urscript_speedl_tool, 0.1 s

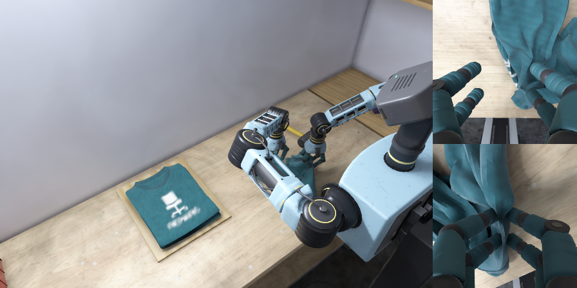R 361 1076 950, 0 100 0, 100 0 -3, 1, tips 18 -10 129, 19 7 128, -19 8 128, -19 -8 129. L 181 992 901, 0 100 0, 83 0 56, 55, tips 19 37 131, 19 -35 131, -19 -35 131, -19 35 131. Base. Camera 2049, -3 71 71, 100 5 0

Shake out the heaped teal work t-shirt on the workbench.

speedl(in_tool([0.006, 0.053, -0.013, 0.01, 0.00, 0.21]), a=5) # right
rq_move(255) # right
set_thumb([0.000, 0.000, 0.000]) # right
set_index([0.000, 0.000, 0.000]) # right
set_middle([0.000, 0.000, 0.000]) # right
set_ring([0.000, 0.000, 0.000]) # right
speedl(in_tool([-0.014, 0.017, 0.020, 0.00, 0.00, 0.00]), a=5) # left
rq_move(144) # left
set_thumb([0.000, -0.039, -0.010]) # left
set_index([0.000, 0.052, -0.010]) # left
set_middle([0.000, 0.052, -0.010]) # left
set_ring([0.000, -0.052, -0.010]) # left
set_base([0.000, 0.000, 0.00])
